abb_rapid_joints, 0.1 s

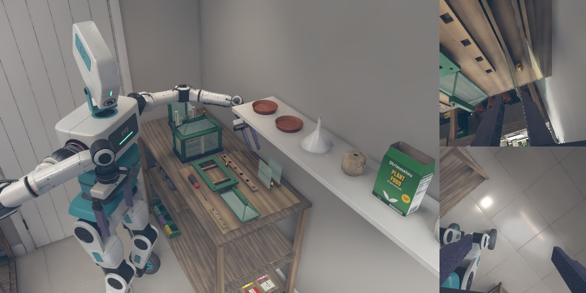R joints 159 73 -129 119 -62 105 -137, 320 -349 342, 0 0 -100, 0 -100 0, 128. L joints 60 69 -61 70 -59 58 110, 599 417 178, 52 -54 -66, 78 61 12, 28. Torso joints 395. Base. Camera 888 -999 1159, -26 79 -56, 95 32 0
T_ROB_R: MoveAbsJ [158.6,73.1,-129.5,119.3,-61.6,105.4,-136.5], vmax, fine, tool0;
T_ROB_R: g_MoveTo 128.0;
T_ROB_L: MoveAbsJ [60.5,69.2,-60.8,69.6,-59.1,58.0,109.9], vmax, fine, tool0;
T_ROB_L: g_MoveTo 28.1;
Set_torso [394.6];
Set_base [0.0,0.0,0.0];

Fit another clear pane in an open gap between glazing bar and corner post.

T_ROB_R: MoveAbsJ [158.7,73.1,-129.5,119.3,-61.6,105.4,-136.4], vmax, fine, tool0;
T_ROB_L: MoveAbsJ [63.5,63.9,-62.8,66.4,-62.9,56.6,122.2], vmax, fine, tool0;
Set_base [0.2,0.2,0.0];
